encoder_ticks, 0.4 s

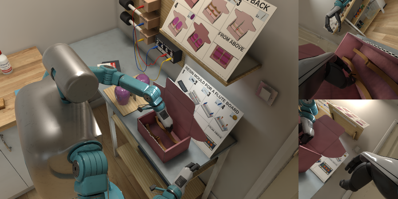R joints -19 48 3 121 11 0 33, 465 -299 136, 72 27 -64, 61 22 77, 32, tips 15 23 124, 21 70 125, 4 70 125. L joints 62 20 -70 92 57 -58 -21, 503 -16 73, 24 4 -97, -16 99 0, 6, tips 16 -33 124, 16 -62 125, 6 -45 62. Torso joints 308. Base. Camera 43 -693 1204, 31 59 -74, 90 -44 2
1827,2595,2085,3422,2172,2042,2424,32,15,23,124,21,70,125,4,70,125,2756,2281,1256,3100,2693,1390,1807,6,16,-33,124,16,-62,125,6,-45,62,308,0,0,2048

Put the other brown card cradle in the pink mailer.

1827,2595,2085,3422,2172,2043,2424,32,15,23,124,21,70,126,4,70,125,2730,2276,1245,3070,2678,1426,1787,0,16,-36,123,16,-59,124,6,-45,62,308,0,0,2048
